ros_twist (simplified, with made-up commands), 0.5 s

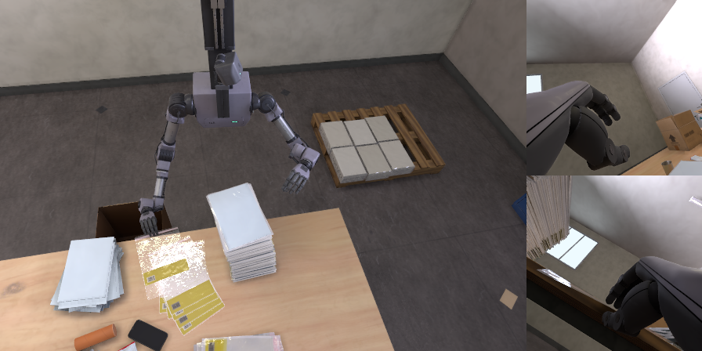R 531 -390 -2, 91 29 -30, 29 9 95, 12, tips 15 32 124, 21 58 125, 5 60 125, -12 59 122, -31 61 109. L 589 242 437, 63 -63 -45, -49 12 -86, 40, tips 15 -19 124, 23 -74 126, 5 -75 125, -13 -75 122, -34 -75 109. Base. Camera 1352 -10 1608, -58 11 -81, 11 99 6

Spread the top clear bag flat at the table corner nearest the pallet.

right_twist: {linear: {x: -0.002, y: 0.005, z: 0.000}, angular: {x: 0.00, y: 0.00, z: -0.06}}
right_gripper: {position: 0.000}
right_thumb: {thumb_x: 0.000, thumb_y: 0.012, thumb_z: 0.000}
right_index: {index_x: -0.003, index_y: -0.016, index_z: 0.000}
right_middle: {middle_x: 0.000, middle_y: -0.015, middle_z: 0.000}
right_ring: {ring_x: 0.003, ring_y: -0.018, ring_z: 0.000}
right_little: {little_x: 0.003, little_y: -0.015, little_z: 0.000}
left_twist: {linear: {x: 0.000, y: 0.000, z: 0.000}, angular: {x: 0.00, y: 0.00, z: 0.00}}
left_gripper: {position: 0.041}
left_thumb: {thumb_x: 0.000, thumb_y: 0.000, thumb_z: 0.000}
left_index: {index_x: 0.000, index_y: 0.000, index_z: 0.000}
left_middle: {middle_x: 0.000, middle_y: 0.000, middle_z: 0.000}
left_ring: {ring_x: 0.000, ring_y: 0.000, ring_z: 0.000}
left_little: {little_x: 0.000, little_y: 0.000, little_z: 0.000}
cmd_vel: {linear: {x: 0.000, y: 0.000}, angular: {z: 0.000}}
